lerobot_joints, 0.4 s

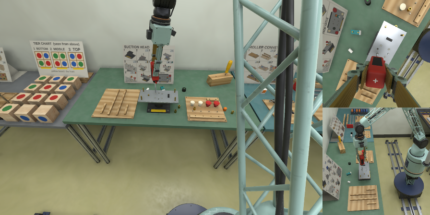R joints -18 29 94 10 57 -95, 755 286 265, -4 14 -99, -95 -30 -1, 41. Torso joints 52. Camera 60 214 674, 69 3 -72, 5 -100 0
{"j1.pos": -17.9, "j2.pos": 29.2, "j3.pos": 93.6, "j4.pos": 10.0, "j5.pos": 57.3, "j6.pos": -95.2, "grip.pos": 23, "t1.pos": 52.0}

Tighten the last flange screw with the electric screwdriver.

{"j1.pos": -17.9, "j2.pos": 29.3, "j3.pos": 94.0, "j4.pos": 10.0, "j5.pos": 56.7, "j6.pos": -95.3, "grip.pos": 17, "t1.pos": 51.8}
